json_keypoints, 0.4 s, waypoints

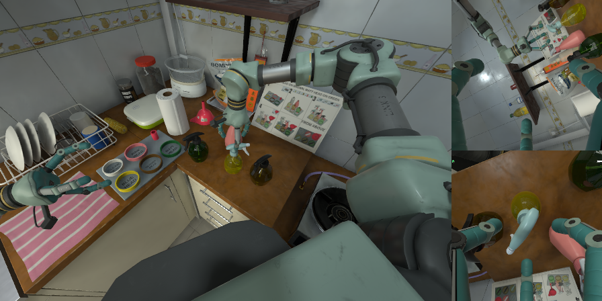R 523 -242 203, 0 0 -100, 96 -29 0, 73, tips 0 -45 147, 39 23 146, -38 23 147. L 471 197 298, 9 -100 0, 0 0 -100, 120, tips 0 68 147, 59 -34 146, -59 -34 146. Base. Head -22 49. Camera 99 -29 673, 61 -25 -75, -38 -92 0
{"right": {"points": [522.6, -241.8, 322.8, 478.0, -228.2, 202.8, 567.5, -254.9, 202.8], "thumb": [0.0, -44.6, 146.7], "index": [38.9, 22.7, 146.4], "middle": [-38.4, 22.5, 146.8]}, "left": {"points": [460.0, 316.9, 298.3, 471.0, 197.5, 228.1, 471.1, 197.4, 368.3], "thumb": [0.0, 68.0, 146.6], "index": [59.3, -33.9, 146.4], "middle": [-58.7, -34.2, 146.5]}, "base": [0.0, 0.0, 0.000], "head": [-0.390, 0.850]}

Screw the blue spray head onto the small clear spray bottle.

{"right": {"points": [521.0, -241.7, 285.2, 476.6, -226.9, 165.2, 565.8, -256.1, 165.3], "thumb": [0.0, -45.4, 146.7], "index": [39.2, 22.4, 147.1], "middle": [-38.7, 22.8, 146.9]}, "left": {"points": [459.7, 317.0, 298.4, 470.7, 197.6, 228.1, 470.7, 197.5, 368.6], "thumb": [0.0, 68.0, 146.7], "index": [59.1, -33.9, 146.4], "middle": [-58.4, -34.2, 147.2]}, "base": [0.2, 0.0, 0.000]}
